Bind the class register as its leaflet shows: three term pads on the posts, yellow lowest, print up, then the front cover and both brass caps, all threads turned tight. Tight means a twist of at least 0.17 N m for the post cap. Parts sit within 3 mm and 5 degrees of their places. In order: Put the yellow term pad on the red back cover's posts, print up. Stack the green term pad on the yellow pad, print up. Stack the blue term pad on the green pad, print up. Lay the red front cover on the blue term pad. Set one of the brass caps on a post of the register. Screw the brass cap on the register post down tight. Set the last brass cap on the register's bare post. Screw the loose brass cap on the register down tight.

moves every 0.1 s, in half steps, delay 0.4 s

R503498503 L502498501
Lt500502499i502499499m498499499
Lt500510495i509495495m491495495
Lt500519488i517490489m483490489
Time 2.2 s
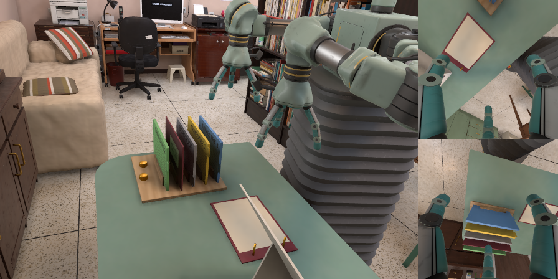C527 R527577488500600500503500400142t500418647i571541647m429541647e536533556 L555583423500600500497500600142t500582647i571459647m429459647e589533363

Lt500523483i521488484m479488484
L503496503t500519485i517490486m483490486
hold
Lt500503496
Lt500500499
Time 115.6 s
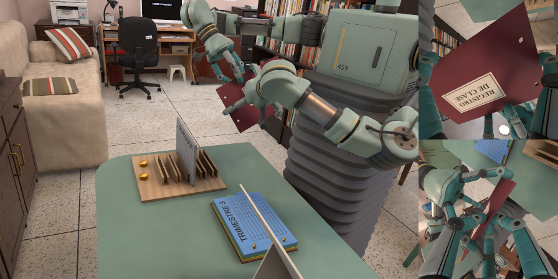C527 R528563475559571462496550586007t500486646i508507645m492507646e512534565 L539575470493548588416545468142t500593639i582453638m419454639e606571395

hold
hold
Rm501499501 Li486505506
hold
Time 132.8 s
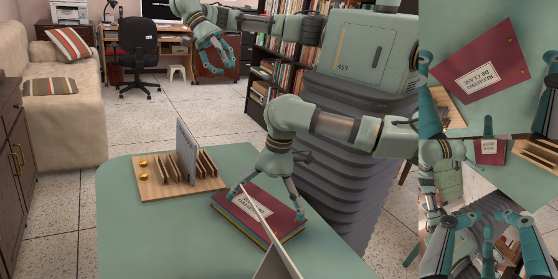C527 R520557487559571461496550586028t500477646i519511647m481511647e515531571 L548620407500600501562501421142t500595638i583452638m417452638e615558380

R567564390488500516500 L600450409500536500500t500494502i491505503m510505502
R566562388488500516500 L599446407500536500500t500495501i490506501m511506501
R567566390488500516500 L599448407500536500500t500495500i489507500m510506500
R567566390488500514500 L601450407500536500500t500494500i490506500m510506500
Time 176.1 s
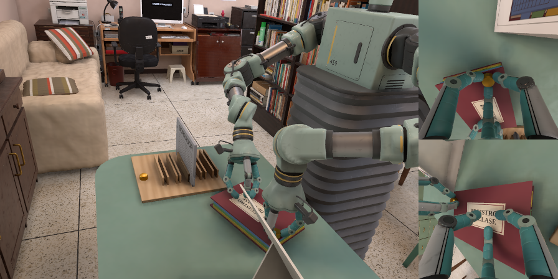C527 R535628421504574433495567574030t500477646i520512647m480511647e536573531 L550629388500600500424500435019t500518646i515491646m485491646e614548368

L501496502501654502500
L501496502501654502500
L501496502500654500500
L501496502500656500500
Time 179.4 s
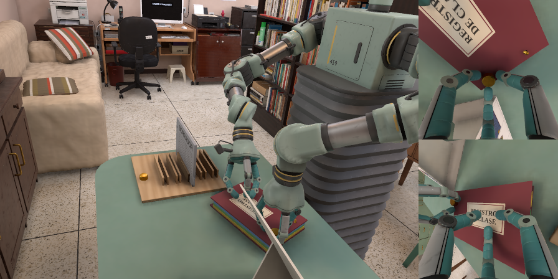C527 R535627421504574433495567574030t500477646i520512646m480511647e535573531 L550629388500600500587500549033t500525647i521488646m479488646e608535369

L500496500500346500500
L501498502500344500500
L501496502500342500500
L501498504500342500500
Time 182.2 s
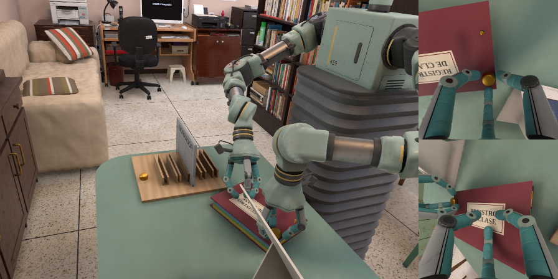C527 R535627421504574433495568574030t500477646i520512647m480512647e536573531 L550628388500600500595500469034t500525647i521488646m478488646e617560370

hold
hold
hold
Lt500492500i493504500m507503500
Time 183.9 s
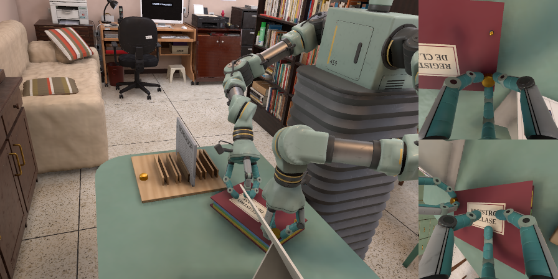C527 R535627421504574433495567574030t500477646i521512647m480511647e535573531 L550629388500600500588500452020t500518646i515491646m484492645e617559370

L501496502500656500500i490508494m510505495
Rm494511502 L501496502500656500500
L501496502500656500500
L501496502500654500500
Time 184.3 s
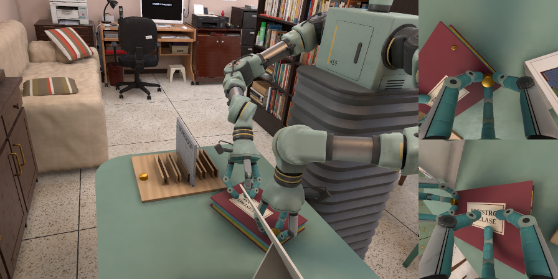C527 R535627421504574433495568574030t500477646i521512647m480511647e536573531 L550629388500600500526500403020t500517646i516490646m485491645e616554369

L501496502500654500500
Ri501504502m495510503 L501496502500654500500
L501496502501656502500t500496498i494505497m506502497
L501496502500656500500t500495498m507502497
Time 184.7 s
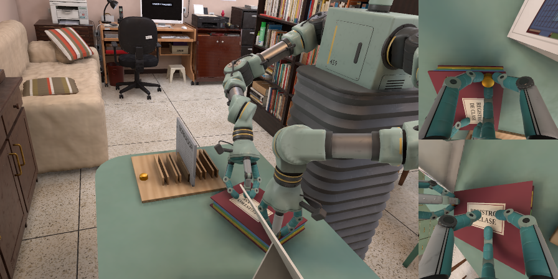C527 R535628421504574433495568574030t500477646i520512646m480512646e536573531 L550629388500600500447500415019t500517646i516491646m484491646e614550368

L501496502500656500500t500496498
L501496502500654500500t500495497i493506496m508503496
L501496502500654500500t500494497i491507495m509504496e484474503
L501496502500654500500i493507496m508503497
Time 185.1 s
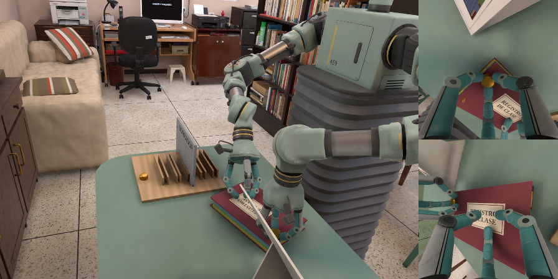C527 R535628421504574433495568574030t500477646i520511647m480512646e536573531 L550629388500600500402500481020t500517646i516491646m484491646e613547368

L501494502500656500500i492507495m509504496
Rm496510503 L501494502500656500500i493506496m508503497
L501494502500656500500i492507495m510503495
Ri502505501 L501494502500656500500t500492497i491508495m511504495
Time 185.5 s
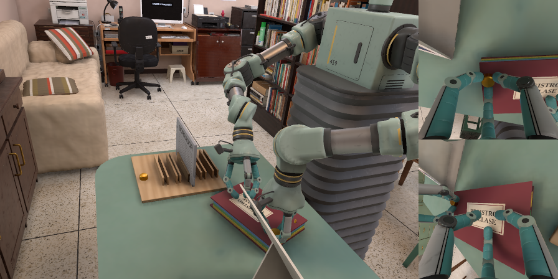C527 R535627421504574433495568574030t500477646i520511647m479512646e536573531 L550629388500600500419500558020t500517646i516491646m484491646e612543368

L501494502500654500500
L501496502500654500500
L501496502500654500500
R504510505 L501496502500656500500t500494497i492506496m508503496
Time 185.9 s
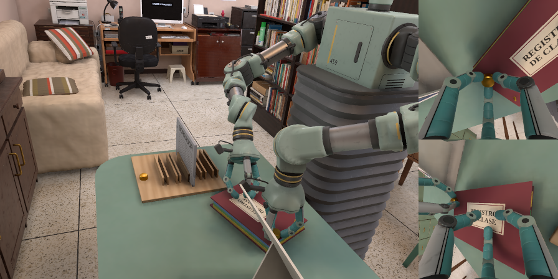C527 R535627421504574433495568574030t500477646i520511647m480511647e536573531 L550629388500600500487500599020t500518646i516491646m484491645e610540368

L501496502500632500500t500496498i494505497m507502497
L501496502500588500500
Lt500495498
hold
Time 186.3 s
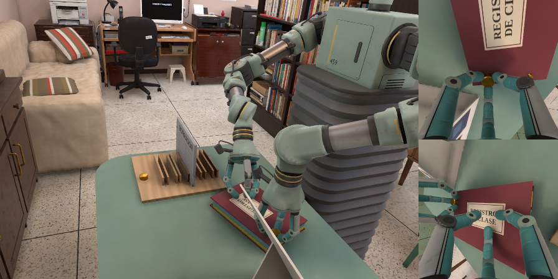C527 R535628421504574433495568574030t500477646i520512647m480512647e536573531 L550629388500600500563500577020t500517646i516491646m484491645e609537369

hold
hold
hold
Lt500497499i496503499m504501499
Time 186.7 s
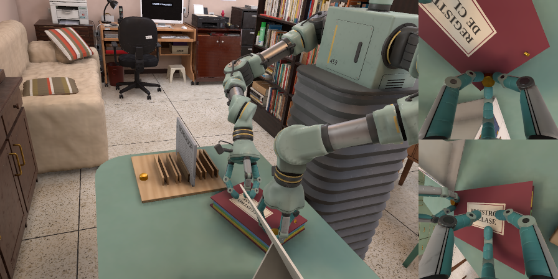C527 R535628421504574433495568574030t500477646i520511647m480511647e536573531 L550629388500600500587500549020t500518646i516491646m484491646e609535369

Lt500499500i499500500m501500500
Lt500502500i501499500m499499500
Ri501505501 Lt500503500i503499500m498498500
Lt500504500i504498500m497498500
hold
Lt500503500m498499500
Rm496511503 Li502499500m498499500
Lt500502500i501499500
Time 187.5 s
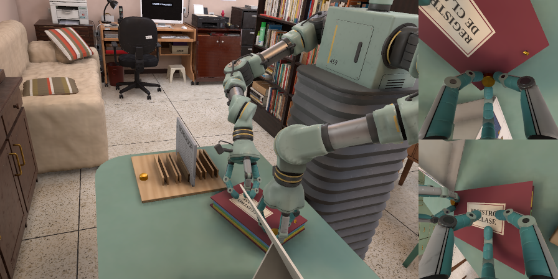C527 R535628421504574433495568573030t500477646i520511647m480511647e536573531 L550629388500600500588500548025t500521646i518490646m482490646e608535369

Li501499500
L501496502500492500500m499499500
L501494502500476500500
L501492502500444500500
L502494501500406500500
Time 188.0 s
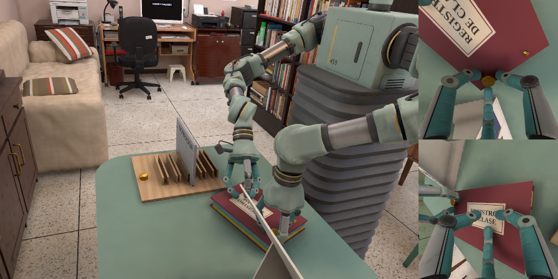C527 R535628421504574433495568573030t500477646i520512647m480511647e536573531 L550629388500600500588500548032t500525646i521488646m479488646e608535369

L502494501500374500500
L500496500500356500500
L501496502500346500500
Ri500505501 L501498502500344500500e502516499
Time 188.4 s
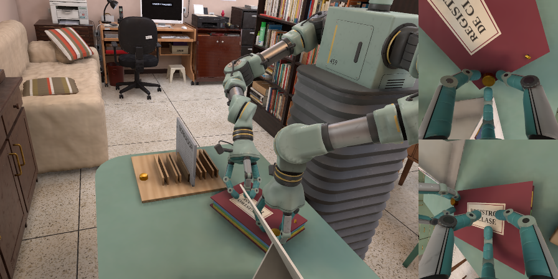C527 R535627421504574433495568573030t500477646i520512647m480511647e536573531 L550629388500600500574500567033t500525646i521488647m479487646e609536369

L501498502500342500500
L501498502500342500500
L501496502500342500500
L501496502499342498500
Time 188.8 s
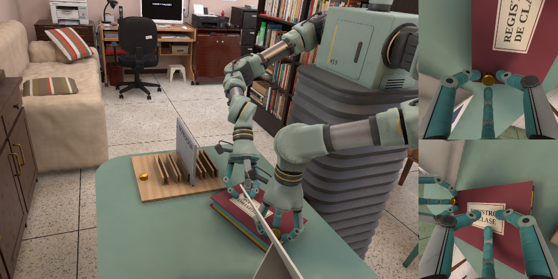C527 R535627421504574433495568573030t500477646i520512647m480512647e536573531 L550628388500600500506500600033t500525646i521488647m479487646e611539368

L501498502500342500500
L501498502500342500500
L502498501500340500500
L501496502500342500500
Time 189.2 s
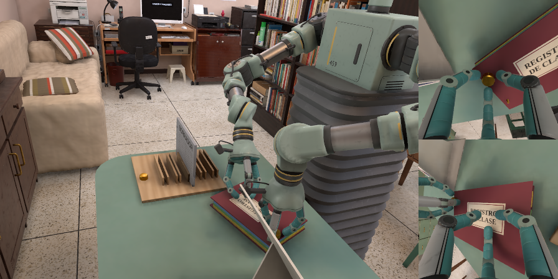C527 R535627421504574433495568574030t500477646i520512647m480511647e535573531 L550628388500600500430500572033t500525646i521488647m479487646e612541368

L501498502499342498500
L501498502500342500500
L501498502500342500500
L501498502500340500500
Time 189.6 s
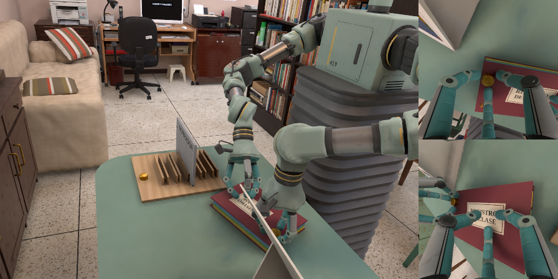C527 R535627421504574433495568574030t500477646i520512647m480511647e535573531 L550628388500600500400500496033t500525646i521488647m479487646e613545368

L501496502500342500500
L501496502499340498500
L501498502499342498500
L501498502499342498500e498520507
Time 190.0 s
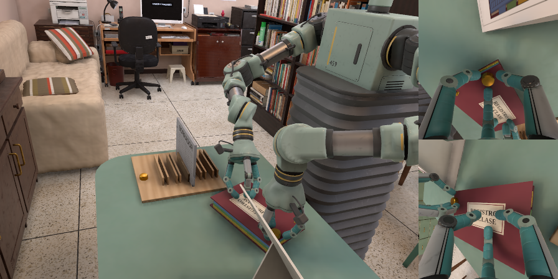C527 R535627421504574433495568574030t500477646i520512647m480511647e535573531 L550628388500600500436500423033t500525646i521488647m479487646e615549368

L501498502500342500500
Ri499505501m495511503 L501498502498342501500
L501498504500342500500
L501498504500342500500
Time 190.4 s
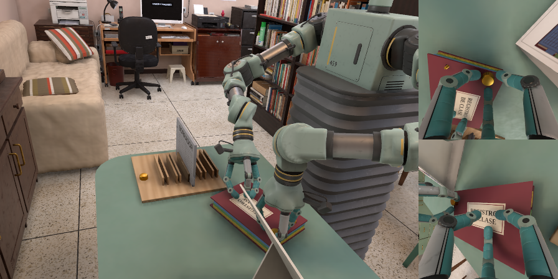C527 R535627421504574433495568574030t500477646i520512647m480511647e535573531 L550628388500600500514500401033t500525646i521488647m479487646e616553369

L501500502500358500500
L502504501500386500500
L502504499500422500500
hold
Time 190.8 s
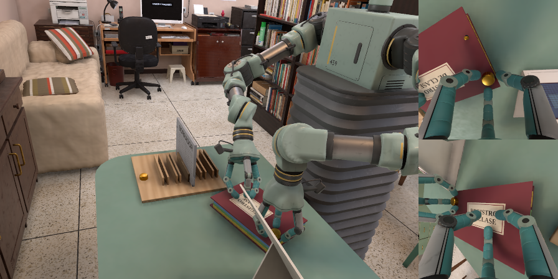C527 R535627421504574433495568573030t500477646i520512647m480511647e535573531 L550628388500600500583500444033t500525646i521488647m479487646e617557369

L501500502
hold
hold
hold
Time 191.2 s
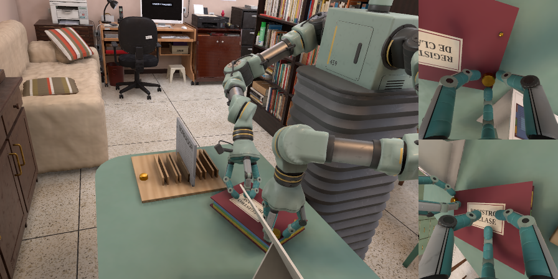C527 R535627421504574433495568574030t500477646i520512647m480511647e535573531 L550629388500600500600500492033t500525646i521488646m479487646e618560370

Rm496511502 Li501499500
Li493504500m506504500
Li490505500m509506500
Lm509506500
Lt500494499i497502498m503502498
Lt500490497i494503495m506503495
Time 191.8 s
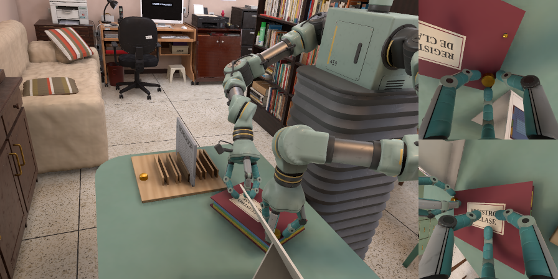C527 R535627421504574433495568574030t500477646i520512647m480512647e535573531 L550629388500600500600500494033t500525646i521488646m479487646e617560370

Lt500488496i490505493m510505493
Ri500505500 Lt500492497m509505495
hold
L501496502498522501500
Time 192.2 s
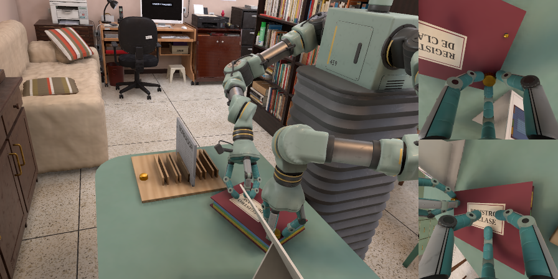C527 R535627421504574432495568573030t500477646i520512647m480512647e535573531 L549629388500600500600500494023t500522646i516491647m484492647e617560370

Ri500504501 L501496502498564501500
L501496502500604500500m509504496
L502496499500630500500
Rm497511503 L502496499500642500500
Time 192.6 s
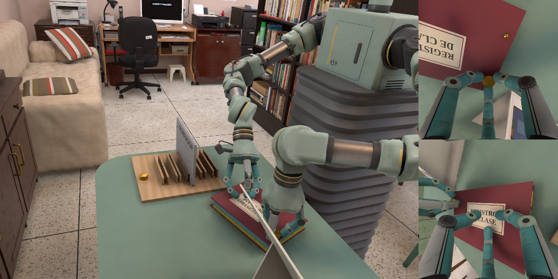C527 R535628421504574433495568574030t500477646i520512646m480512646e535573531 L550629388500600500600500493020t500519645i515491645m485492645e617560370

L502496499500646500500
Ri501504501 L500496500500648500500
L500496500500648500500
L501496502500648500500
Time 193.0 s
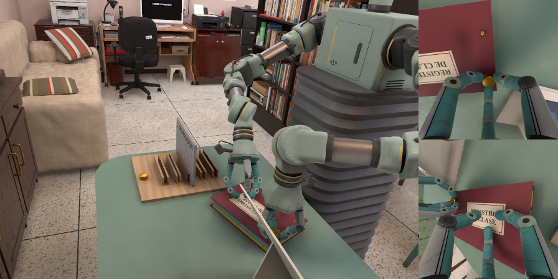C527 R535628421504574433495568573030t500477646i520512646m480512646e535573531 L550629388500600500579500438020t500519645i515491645m485492645e617557370

L501496502500648500500
L501496502500648500500
L501496502501648502500
L501496502501648502500
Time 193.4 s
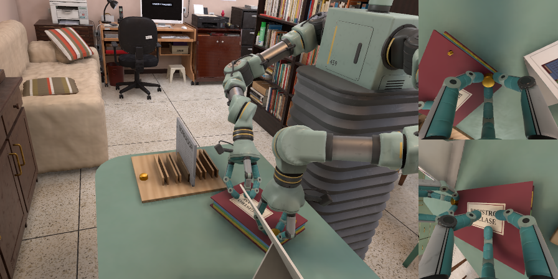C527 R535628421504574433495568573030t500477646i520512646m480511647e535573531 L550629388500600500512500401020t500518645i515490645m485491645e616553369

L501496502501648502500e487474500
L499496502500624500500i492507495m510503495
L499496502500584500500
hold
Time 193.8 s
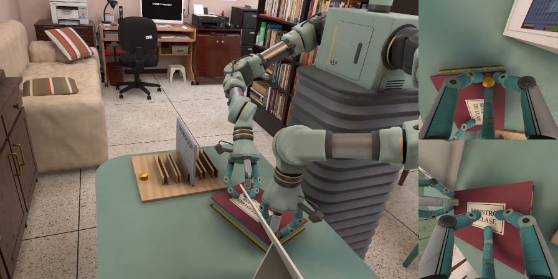C527 R535628421504574433495568573030t500477646i520512646m480511647e535573531 L550629388500600500439500421020t500518645i515490645m484492645e615550368

hold
hold
hold
hold
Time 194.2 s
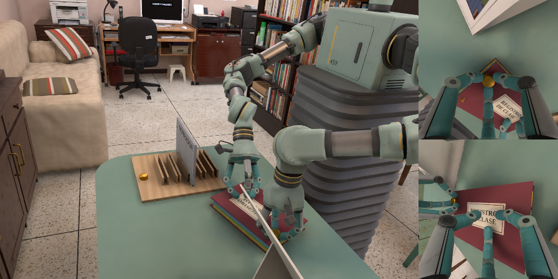C527 R535628421504574433495568574030t500477646i520512646m480511647e536573531 L550629388500600500407500463020t500518645i515490645m485491645e613547368

L501496502498516501500t500491496i486510492m516506492
L501496502498536501500t500489494i484512490m518507490
L501496502500572500500
L501496502500604500500
L501496502500628500500i483511490
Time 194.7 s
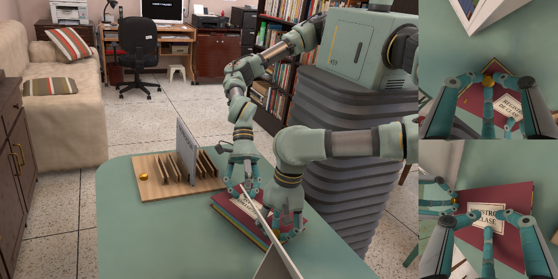C527 R535628421504574433495568574030t500477646i520512646m480511647e536573531 L550629388500600500406500466020t500518645i515490645m485491645e613547368

L501496502500640500500
Rm496511502 L501496502500644500500t500489495m518506490
L501496502500644500500i485514490
L499496502502632501500i488517490
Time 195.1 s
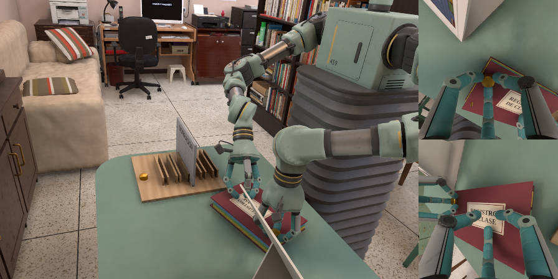C527 R535628421504574433495568574030t500477646i520512646m480511647e536573531 L550630388500600500400500503019t500517644i515491645m485491645e612545368

Ri500504502 L501496504500620500500
L501496504500610500500i489516491m519505490
L501496504500606500500
L501496504500604500500i490517491m519504490
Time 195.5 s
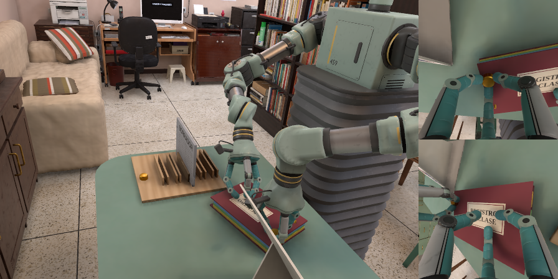C527 R535628421504574433495568574030t500477646i520512646m480511646e536573531 L550630387500600500428501570019t500518645i512488645m485492645e611542368

L501496504500602500500
Ri502504501m497511503 L501496504500602500500
L503496503500602500500i491518491
L503496503500602500500
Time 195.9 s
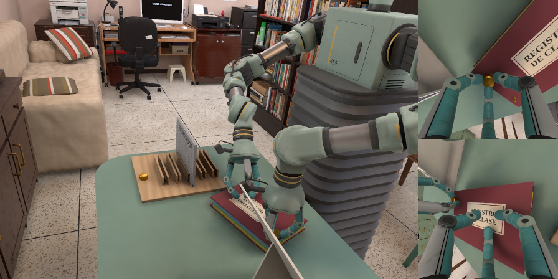C527 R535628421504574433495568574030t500477646i519511647m480512646e536573531 L550630387500600500479500598019t500518645i512488645m485492645e610540368

Ri502504501 L503496503500602500500
Ri502504501 L501496504500602500500t500488494i492521491m517503492
L501496504500598500500e487482504
L501496504500572500500i493523491m519500492
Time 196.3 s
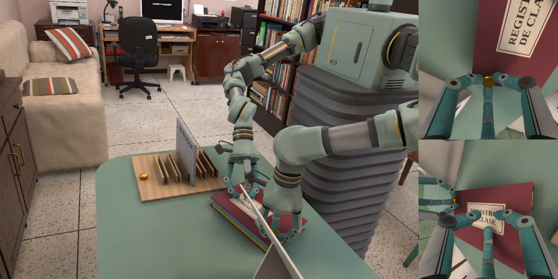C527 R535628421504574433495568574030t500477646i519511647m480512647e536573531 L550630387500600500532500595018t500518645i512488645m486492644e610538368

L502496506500544500500
Li494524490m520497492
Ri502505501
hold
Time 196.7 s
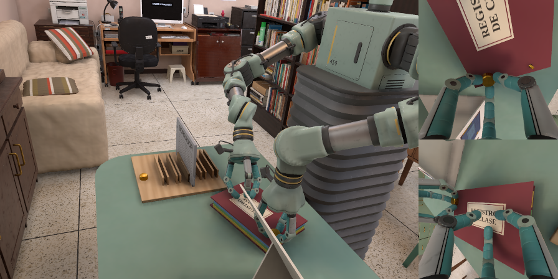C527 R535628421505574433495568574030t500477646i520511647m480511647e535574531 L550630387500600500575500567018t500518645i511487645m485495644e609536369

L502496506t499487494m519496492
Lt499490496i492517493m514500494
Rm495511503 Lt500497498i497505498m505499498
Lt500501500i501500500m499500500
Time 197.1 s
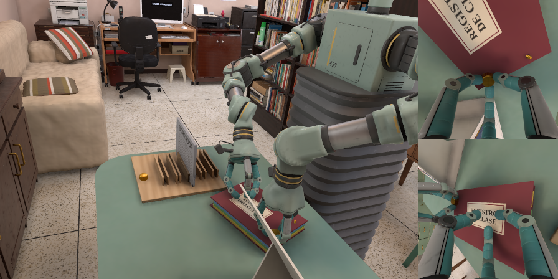C527 R535628421505574433495567574030t500477646i520511647m481511647e535574531 L550630387500600500582500557018t500518645i511487645m485495644e608535369

Lt500502500i502500500m499499500
Lt500503500i504500500m498498500
hold
Lt500501500
Rm494512503
L501494502500498500500m501499499
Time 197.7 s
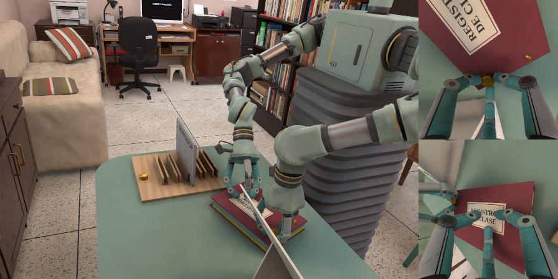C527 R535628421505574433495568574030t500477646i520511647m481511647e535574531 L550629388500600500583500556024t500520645i513484645m482494645e608535369

L501476502500484500500
L501458502500466500500
L501458502500438500500m501500500
Ri501505501 L502472499499414498500t500501501i503501501m498498502
L502486501499396498500t500502501i505502501m497497502
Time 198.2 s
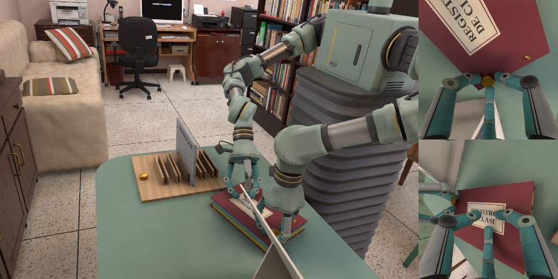C527 R535628421505574433495568573030t500477646i520511647m481512647e535574531 L550629388500600500582500557026t500521645i515485645m481493645e608535369

L502494501499388498500t500503501i506502501m497496502
L501496502498386501500
Rm493512503 L501498502498390501500i503501501
L501498502498420501500
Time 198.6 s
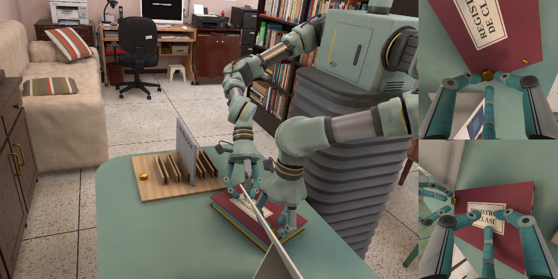C527 R535628421505574433495568573030t500477646i520511647m481512647e535574531 L550624388500600500560500580027t500522645i516485645m481492645e610533368

L501498502500452500500m499499500
hold
Rm493511503
hold
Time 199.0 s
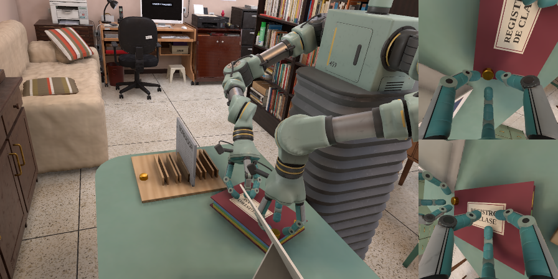C527 R535628421505574433495568573030t500477646i520512647m480512647e535574531 L550624388500600500506500600033t500524646i521487646m479488646e611536368

hold
R502504506 L501492502t500504500i503499500m497498500
R502496506 L502486501
R502482506 L502474501500496500500
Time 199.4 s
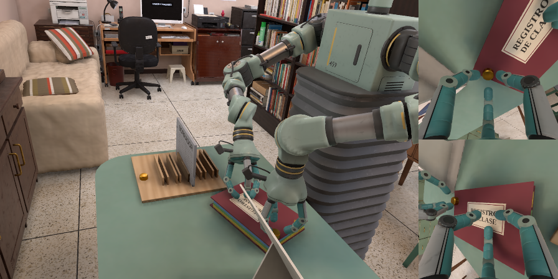C527 R535628421505574433495568573030t500477646i520512647m480512646e535574531 L550624388500600500491500600034t500524646i522487647m478488646e611536368

R504462505i502504501 L504462499500492500500i501499500
R504440505i502502501 L505456496500482500500
R503420503i500497499m498503500 L508454493500472500500
R501412504i499496499m504493498 L509460489500462500500
